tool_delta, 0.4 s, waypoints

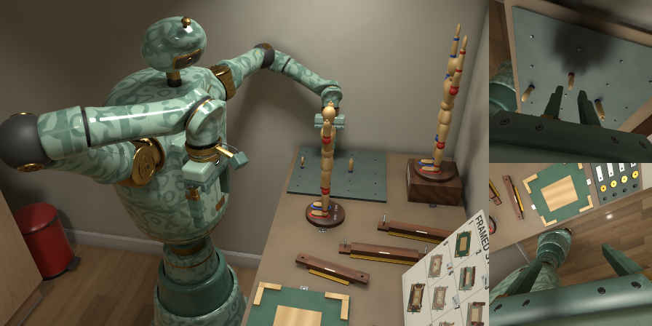R -106 546 700, 1 100 0, -39 0 -92, 110. L 266 867 1437, -4 98 -19, 97 0 -23, 28. Base. Camera 953, -4 54 84, 100 7 0

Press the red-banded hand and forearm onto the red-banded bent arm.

R500500500 L507499544500500502501 B500500500
